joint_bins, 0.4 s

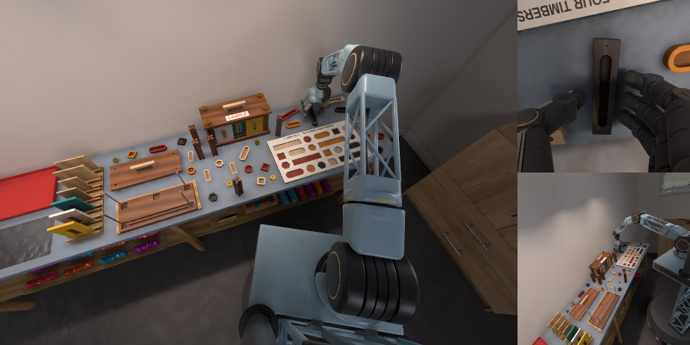R joints 1 71 6 58 -7 51 -98, 932 35 816, 0 0 -100, -23 97 0, 44, tips 0 -35 176, 30 32 178, 0 32 178, -30 32 178. Torso joints 589. Base. Camera 5 213 1723, 48 7 -87, 14 -99 0

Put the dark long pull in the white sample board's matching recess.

128 130 128 127 128 127 128 74 128 128 128 128 128 128 128 128 128 128 128 128 128 128 128 128
